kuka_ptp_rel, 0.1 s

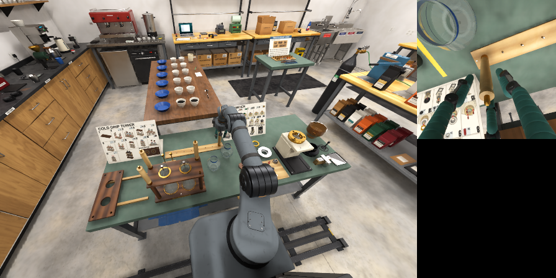R joints 27 -22 79 42 -16 52 -39, 777 -125 139, 25 -5 -97, -35 93 -13, 56. Torso joints 879. Base. Camera 18 150 953, 66 -16 -73, -23 -97 0

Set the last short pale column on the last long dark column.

PTP_REL {A1 -0.06, A2 0.08, A3 0.06, A4 -0.11, A5 0.00, A6 0.05, A7 -0.06}
GRIP(16.3)
